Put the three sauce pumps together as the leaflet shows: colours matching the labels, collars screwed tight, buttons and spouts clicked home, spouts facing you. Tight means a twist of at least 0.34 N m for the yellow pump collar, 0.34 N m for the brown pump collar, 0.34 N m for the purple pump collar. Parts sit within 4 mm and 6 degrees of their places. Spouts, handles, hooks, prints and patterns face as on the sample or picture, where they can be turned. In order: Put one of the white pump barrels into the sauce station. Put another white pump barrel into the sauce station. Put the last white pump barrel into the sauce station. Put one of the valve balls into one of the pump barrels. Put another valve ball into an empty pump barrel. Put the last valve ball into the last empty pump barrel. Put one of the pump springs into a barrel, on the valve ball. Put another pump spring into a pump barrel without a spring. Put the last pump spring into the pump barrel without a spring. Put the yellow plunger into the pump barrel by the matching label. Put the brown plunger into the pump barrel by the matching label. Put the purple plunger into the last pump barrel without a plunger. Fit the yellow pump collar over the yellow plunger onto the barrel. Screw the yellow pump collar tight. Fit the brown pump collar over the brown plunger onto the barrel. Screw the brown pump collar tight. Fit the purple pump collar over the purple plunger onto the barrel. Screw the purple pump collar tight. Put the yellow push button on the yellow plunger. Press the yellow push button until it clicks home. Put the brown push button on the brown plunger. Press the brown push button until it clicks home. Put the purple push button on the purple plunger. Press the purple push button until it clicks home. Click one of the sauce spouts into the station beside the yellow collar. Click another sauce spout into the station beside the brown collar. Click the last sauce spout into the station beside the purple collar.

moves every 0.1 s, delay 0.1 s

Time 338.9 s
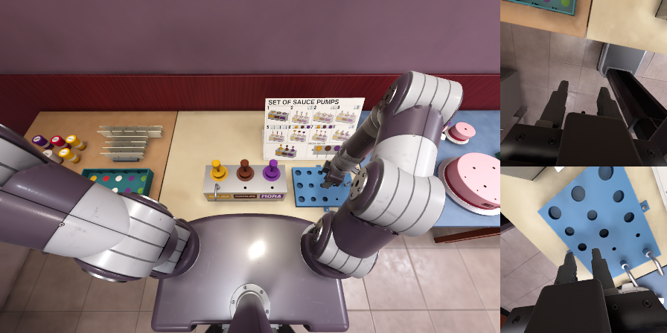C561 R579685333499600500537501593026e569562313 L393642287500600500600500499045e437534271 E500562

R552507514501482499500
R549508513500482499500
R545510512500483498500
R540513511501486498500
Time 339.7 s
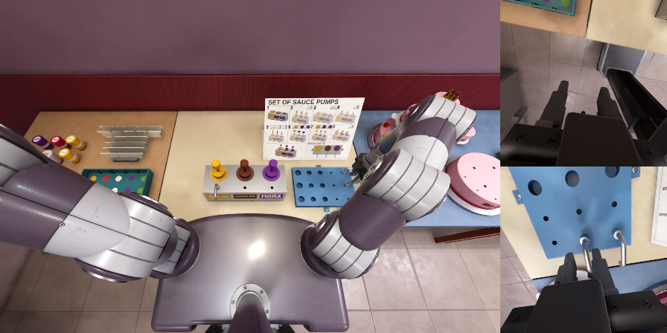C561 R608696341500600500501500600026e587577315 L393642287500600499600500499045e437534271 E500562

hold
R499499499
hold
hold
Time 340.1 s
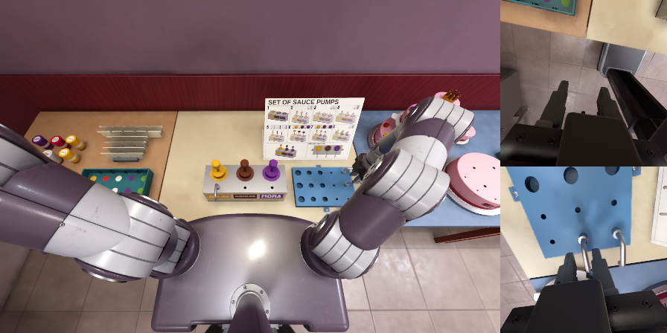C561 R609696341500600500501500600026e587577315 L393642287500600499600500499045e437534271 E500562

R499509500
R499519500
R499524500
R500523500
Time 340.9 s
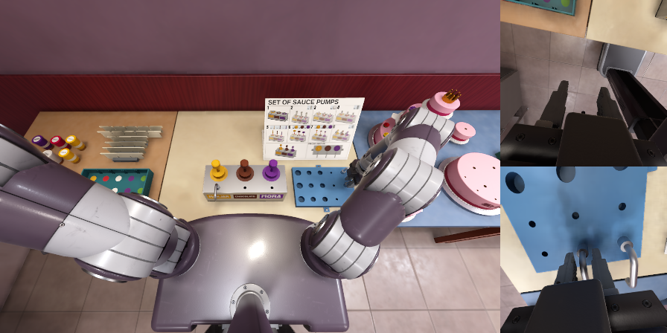C561 R608708341500600500501500600026e589588318 L393642287500600499600500499045e437534271 E500562

R500499499
hold
R500499499500500500475
hold
hold
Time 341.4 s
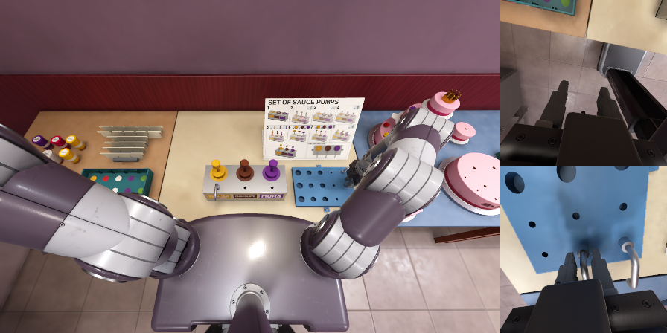C561 R608708341500600500501500600009e589588318 L393642287500600499600500499045e437534271 E500562

hold
R500497500
R500487500
R499477499
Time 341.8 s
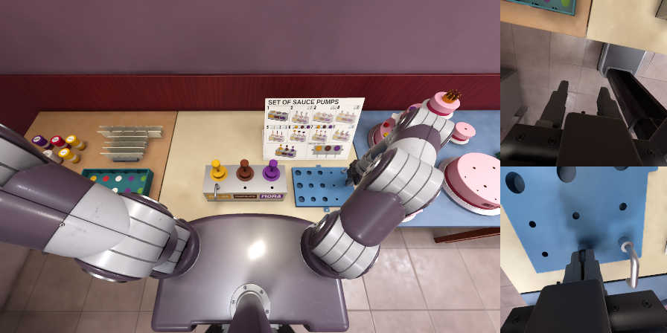C561 R608706341500600500501500600009e589586318 L393642287500600499600500499045e437534271 E500562

R494474499500501500500
R487477497500502500500
R477481496500505500500
R468485495500509500500
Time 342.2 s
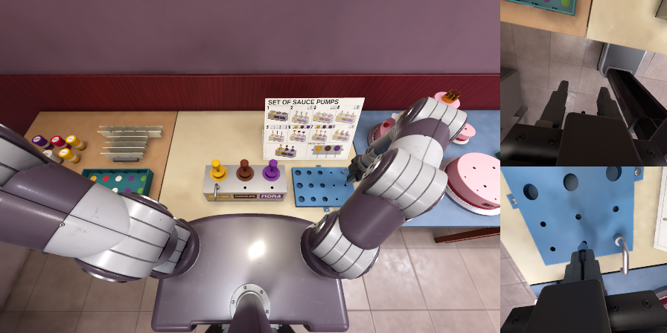C561 R603697340501600500505500600009e584577316 L393642287500600499600500499045e437534271 E500562

R462487495500514501500
R459488495500518501500
R455487495500520501500
R451487494499520501500
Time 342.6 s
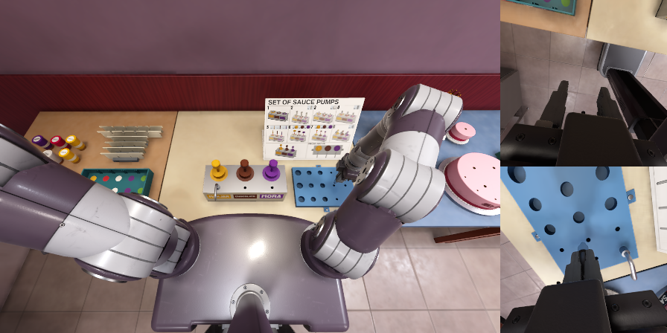C561 R586692339501600501528499596009e574569316 L393642287500600499600500499045e437534271 E500562

R448486493499520500500
R446486492500519500500
R445486493500519501500
R444486492500519501500
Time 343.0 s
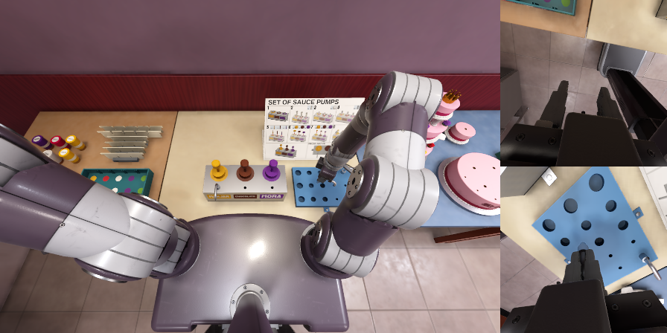C561 R564686336501600500554499584009e558562316 L393642287500600499600500499045e437534271 E500562

R445486493500519501500
R445486493500519501500
R445486493500519501500
R445486493500519501500
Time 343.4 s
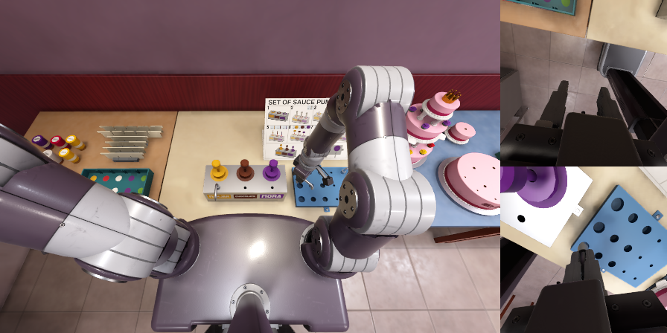C561 R541680334502600500574499567009e542556312 L393642287500600499600500499045e437534271 E500562

R445486493500520502500
R445486494500520502500
R447488494499519501500
R449490494500520501500
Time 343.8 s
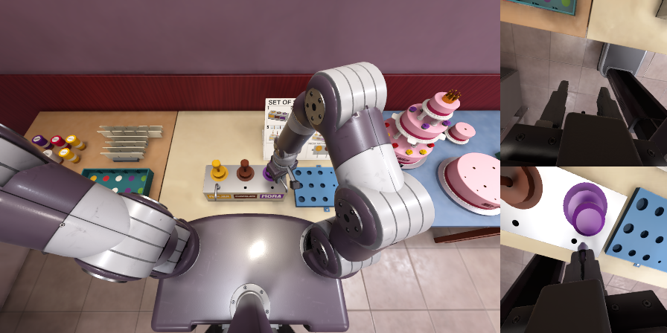C561 R519675331501600500590499543009e528553306 L393642287500600499600500499045e437534271 E500562

R453493494500520501500
R458496495500520501500
R460502496500519501500
R463508496500517501500
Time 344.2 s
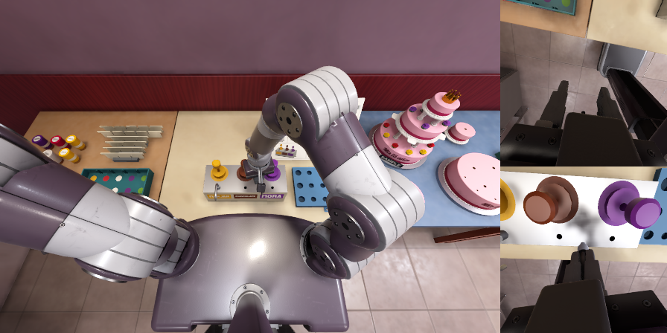C561 R500673329501600500599499516009e518554303 L393642287500600499600500499045e437534271 E500562

R473515497500514502500
R483519498500512502500
R493514499500507501500
hold
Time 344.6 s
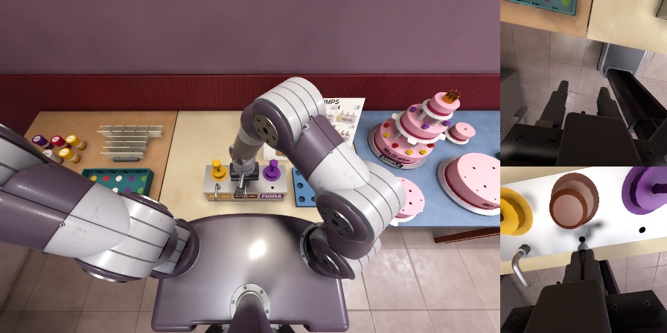C561 R492680328500600500600500500009e511559305 L394642287500600499600500499045e438534271 E500562

hold
hold
hold
R500500500
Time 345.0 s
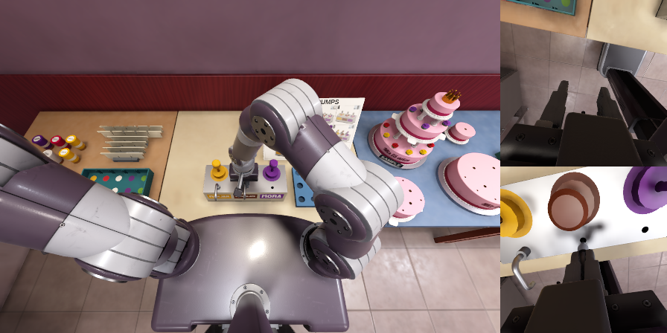C561 R492680328500600500600500500009e511559305 L393642287500600499600500499045e437534271 E500562

R500501501
R501504501
R502506501
R502507500
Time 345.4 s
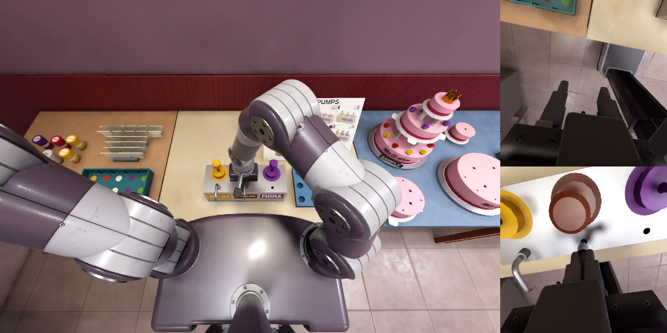C561 R492681329500600500600500500009e511561306 L393642287500600499600500499045e438534271 E500562

R502506500
hold
hold
hold
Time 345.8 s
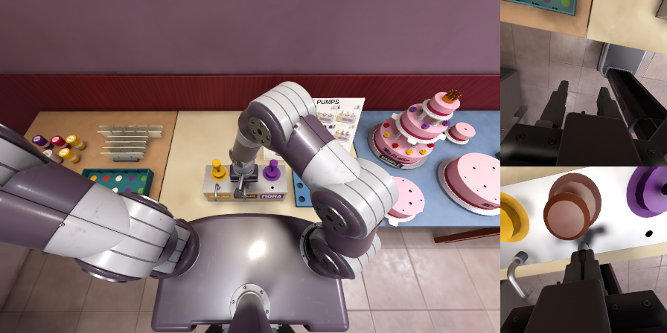C561 R492683329500600500600500500009e510562307 L393642287500600499600500499045e437534271 E500562

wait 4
R501504500
R501508500
R501509499
R501508499
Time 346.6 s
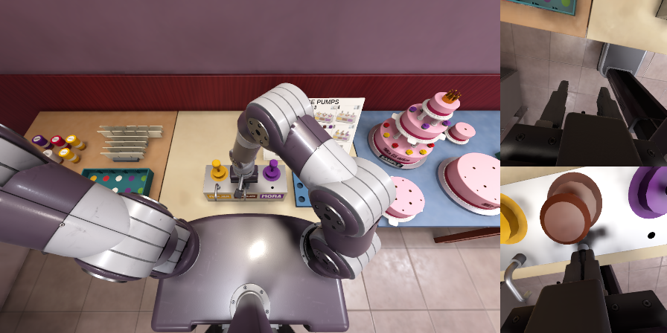C561 R492686329500600500600500500009e509564308 L393642287500600499600500499045e437534271 E500562

R501507499
R501509499
R501510499
hold
